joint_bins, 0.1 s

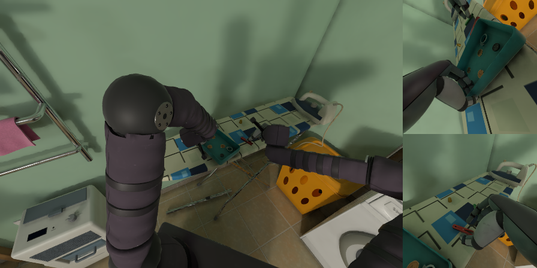R joints 31 48 52 119 -125 46 133, 668 -19 843, 19 46 -87, 92 -38 0, 16, tips 15 19 140, 15 64 141, 7 36 80, -9 32 70, -22 32 63. L joints -47 28 -44 123 43 -8 -80, 569 219 812, 25 40 -88, -85 53 0, 0, tips 15 -33 139, 21 -48 140, 4 -47 140, -13 -47 136, -27 -45 121. Torso joints 402. Camera 49 27 1448, 66 23 -72, 33 -94 0

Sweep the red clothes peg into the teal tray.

127 133 125 125 123 129 129 36 128 128 128 128 128 128 128 128 128 128 128 128 128 128 128 128 128 128 128 128 128 128 1 128 128 128 128 128 128 128 128 128 128 128 128 128 128 128 128
